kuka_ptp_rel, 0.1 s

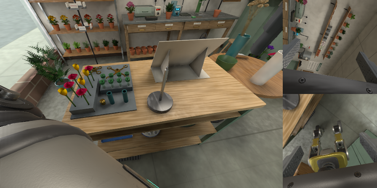R joints 144 30 -103 101 -42 97 -112, 327 -96 422, 0 0 -100, 0 -100 0, 110. L joints 27 125 -27 85 61 -4 -24, 446 664 580, 92 39 8, -12 8 99, 110. Torso joints 472. Base. Head 30 48. Camera 108 39 483, 58 33 -74, 50 -87 0

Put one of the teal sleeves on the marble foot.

L: PTP_REL {A1 1.54, A2 -1.61, A3 -3.02, A4 -0.15, A5 -4.58, A6 6.44, A7 -3.84}
